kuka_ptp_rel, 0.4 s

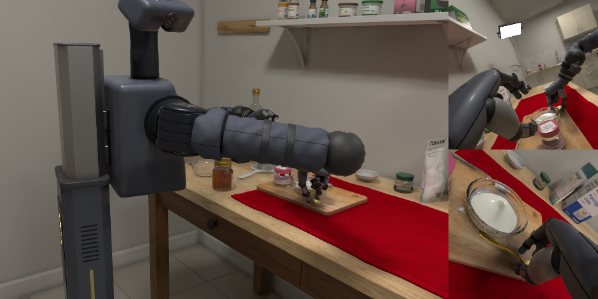R joints 83 35 -97 118 36 -81 86, 527 -85 796, 11 -4 -99, 99 4 11, 7, tips 14 31 124, 15 62 126, 6 44 67, -10 40 58, -21 40 53. L joints 53 56 -49 82 -24 67 112, 531 197 934, -9 -80 -59, -28 59 -76, 50, tips 15 -15 125, 24 -79 125, 6 -79 126, -10 -40 66, -22 -39 60. Torso joints 554. Base. Camera -241 -1083 1230, 42 88 -23, 91 -43 2

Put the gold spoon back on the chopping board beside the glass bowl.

R: GRIP(18.2)
R: SET_thumb({thumb_x 0.5, thumb_y -2.5, thumb_z -0.4})
R: SET_index({index_x 0.4, index_y -2.6, index_z -0.2})
R: SET_middle({middle_x 0.1, middle_y 0.4, middle_z 2.8})
R: SET_ring({ring_x 0.1, ring_y 0.1, ring_z 2.6})
R: SET_little({little_x -0.4, little_y 0.2, little_z 3.4})
L: GRIP(49.5)
